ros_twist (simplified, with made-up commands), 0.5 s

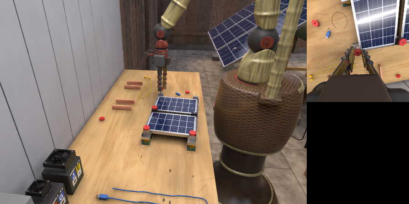R 480 110 106, 0 0 -100, -1 100 0, 24. Base. Camera 136 1117 584, 32 -82 -47, -93 -36 -1

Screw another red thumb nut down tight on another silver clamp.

twist: {linear: {x: 0.000, y: 0.000, z: -0.030}, angular: {x: 0.00, y: 0.00, z: 0.00}}
gripper: {position: 0.014}
cmd_vel: {linear: {x: 0.000, y: 0.000}, angular: {z: 0.000}}
